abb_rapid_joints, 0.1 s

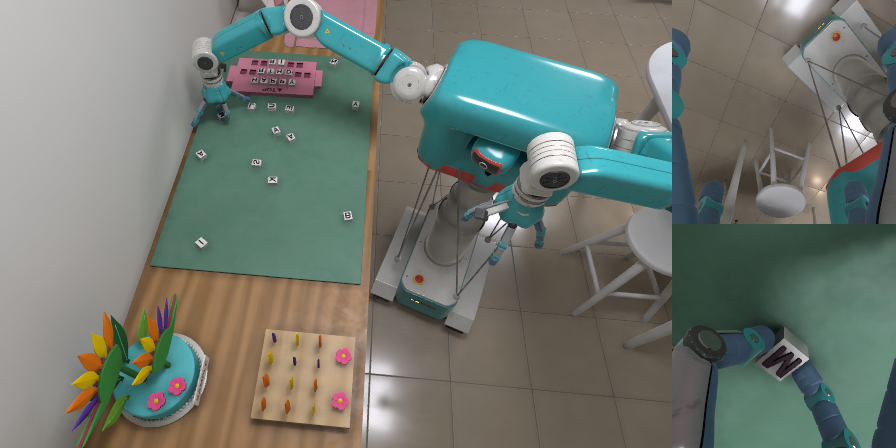R joints 39 113 -86 58 -39 67 61, 192 -815 26, 1 1 -100, 47 88 1, 20, tips 0 -17 123, 94 0 111, 0 17 124, -96 0 109. L joints 124 38 -78 83 -58 97 -16, 417 34 271, 0 0 -100, 0 -100 0, 126, tips 0 73 123, 73 0 123, 0 -73 123, -73 0 123. Torso joints 337. Base. Camera 931 -110 983, -47 -19 -86, -41 91 2
T_ROB_R: MoveAbsJ [38.7,113.5,-85.9,57.7,-39.4,66.5,61.5], vmax, fine, tool0;
T_ROB_R: g_MoveTo 20.5;
T_ROB_R: Set_thumb [0.0,-17.1,123.0];
T_ROB_R: Set_index [93.8,0.0,110.8];
T_ROB_R: Set_middle [0.0,16.7,123.6];
T_ROB_R: Set_ring [-95.9,0.0,108.6];
T_ROB_L: MoveAbsJ [123.8,37.5,-78.0,83.0,-57.6,97.4,-15.8], vmax, fine, tool0;
T_ROB_L: g_MoveTo 126.1;
T_ROB_L: Set_thumb [0.0,72.7,123.1];
T_ROB_L: Set_index [72.8,0.0,123.1];
T_ROB_L: Set_middle [0.0,-72.8,123.1];
T_ROB_L: Set_ring [-72.8,0.0,123.1];
Set_torso [336.6];
Set_base [0.0,0.0,0.0];

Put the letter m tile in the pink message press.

T_ROB_R: g_MoveTo 15.4;
T_ROB_R: Set_thumb [0.0,-15.2,122.1];
T_ROB_R: Set_index [95.5,0.0,109.0];
T_ROB_R: Set_middle [0.0,12.7,122.1];
T_ROB_R: Set_ring [-94.4,0.0,109.5];
